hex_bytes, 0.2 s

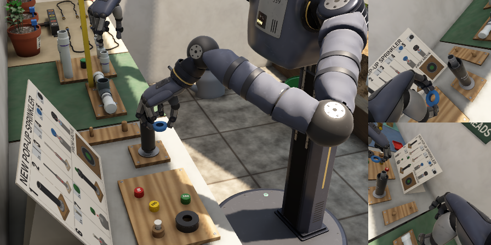R -218 490 1287, 0 100 0, -57 0 -82, 40, tips 15 9 125, 15 84 125, 7 44 74, -10 40 66, -21 39 59. L -65 597 989, 0 100 0, 100 0 -2, 32, tips 15 -22 124, 24 -68 125, 7 -69 125, -10 -42 57, -22 -41 52. Base. Camera 1546, 0 52 86, 100 1 0

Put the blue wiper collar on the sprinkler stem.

80080080080080080095280080080080080080080080080080080080080080080093E78862A7E87FE7A8D3D8008008008008008008008008008017F37F3800800800800800800
